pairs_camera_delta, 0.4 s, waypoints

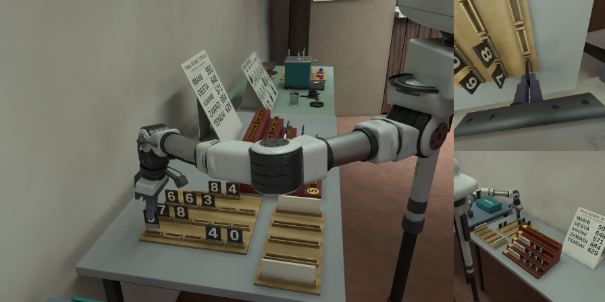R -203 166 1033, -13 88 45, -23 42 -88, 5. Base. Camera 664, -4 -90 -43

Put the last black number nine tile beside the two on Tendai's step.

position x=+65 y=-119 z=+49 rotation rx=-0.4 ry=-13.9 rz=-6.4 grip=-5 | base forward=+0 left=+0 turn_left=+0.0
